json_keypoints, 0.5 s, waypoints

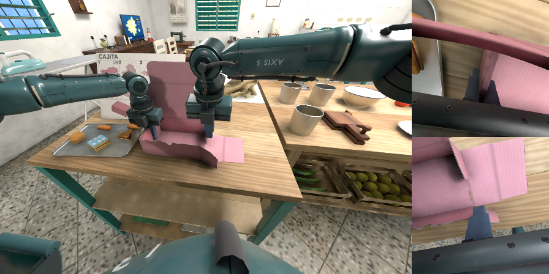R 441 39 931, 15 -1 -99, -2 -100 0, 0. L 505 271 842, 2 0 -100, -2 -100 0, 6. Base. Camera 112 9 1192, 76 10 -64, 12 -99 0
{"right": {"points": [423.7, 40.0, 1049.2, 441.5, 49.3, 930.5, 441.1, 29.3, 930.6]}, "left": {"points": [502.5, 271.3, 962.5, 504.6, 258.1, 842.5, 505.0, 284.1, 842.5]}, "base": [0.0, 0.0, 0.000]}

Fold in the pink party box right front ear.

{"right": {"points": [342.2, 71.2, 1000.9, 360.5, 65.8, 882.0, 359.8, 46.0, 884.5]}, "left": {"points": [505.0, 273.4, 947.5, 504.5, 263.7, 827.5, 504.8, 284.2, 827.6]}}
